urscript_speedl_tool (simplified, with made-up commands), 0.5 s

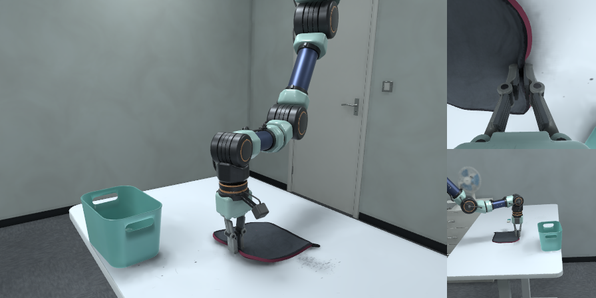R 30 403 743, 5 100 4, -80 6 -60, 6. Base. Camera 420, 0 23 97, 100 0 0

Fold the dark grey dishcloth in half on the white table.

speedl(in_tool([0.000, -0.022, -0.032, -0.09, 0.00, 0.02]), a=5)
rq_move(255)
set_base([0.000, 0.000, 0.000])
